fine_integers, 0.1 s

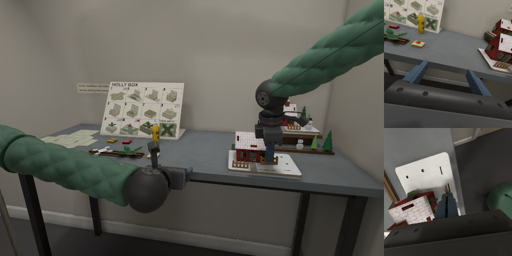R 615 -541 61, 17 -10 -98, -98 -1 -17, 3. L 518 -248 37, 97 1 -26, 1 -100 0, 92. Base. Camera -32 -415 334, 94 19 -28, 20 -98 0
61451,-54082,6073,-21784,21712,-3016,250,51833,-24815,3698,-24871,-136,-19102,9211,0,0,0

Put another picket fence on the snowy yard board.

61289,-54074,5496,-21784,21713,-3015,0,51822,-24816,3695,-24843,-155,-19113,9211,-3,-2,1
